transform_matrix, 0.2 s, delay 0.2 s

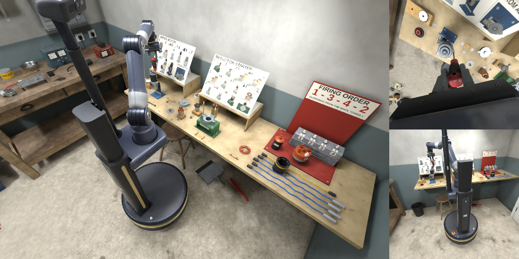R 471 321 1173, 0 -1 -100, 72 -69 1, 31. Base. Camera -321 -719 1771, 53 44 -73, 63 -77 0
matrix: 0.694 0.720 -0.002 0.471 0.720 -0.694 -0.014 0.321 -0.012 0.008 -1.000 1.173; gripper: 0.031
base: 0.000 0.000 0.000

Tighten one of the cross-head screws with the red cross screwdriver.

matrix: 0.996 -0.086 -0.013 0.472 -0.086 -0.996 -0.011 0.321 -0.012 0.012 -1.000 1.170; gripper: 0.022
